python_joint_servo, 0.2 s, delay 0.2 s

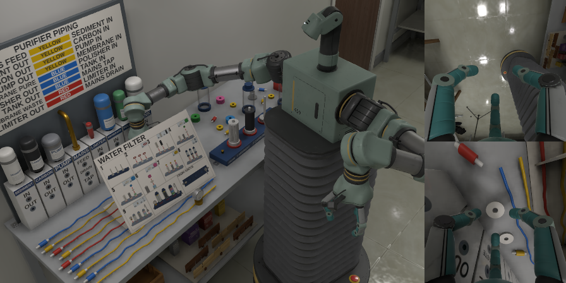R joints 69 51 -70 62 -136 104 104, 559 -472 856, 0 0 -100, 61 79 0, 57, tips 0 -37 146, 32 19 147, -32 19 146. L joints 131 79 -106 115 -126 140 -66, 345 433 1122, 1 0 -100, 64 -77 1, 69, tips 0 43 147, 37 -21 147, -37 -21 147. Torso joints 377. Base. Camera 1033 957 2017, -39 -69 -60, -84 53 -6
right.servo_j([1.198, 0.894, -1.224, 1.076, -2.372, 1.820, 1.807])
right.gripper.move(0.057)
right.move_thumb(0.000, -0.037, 0.146)
right.move_index(0.032, 0.019, 0.147)
right.move_middle(-0.032, 0.019, 0.146)
left.servo_j([2.295, 1.385, -1.843, 2.012, -2.202, 2.442, -1.152])
left.gripper.move(0.069)
left.move_thumb(0.000, 0.043, 0.147)
left.move_index(0.037, -0.021, 0.147)
left.move_middle(-0.037, -0.021, 0.147)
torso.move(0.377)
base.move(0.000, 0.000, 0.000)

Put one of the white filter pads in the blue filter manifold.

right.servo_j([1.116, 0.875, -1.192, 1.047, -2.357, 1.725, 1.834])
right.move_thumb(0.000, -0.036, 0.146)
right.move_middle(-0.031, 0.018, 0.146)
left.gripper.move(0.070)
left.move_index(0.037, -0.022, 0.147)
left.move_middle(-0.037, -0.022, 0.147)
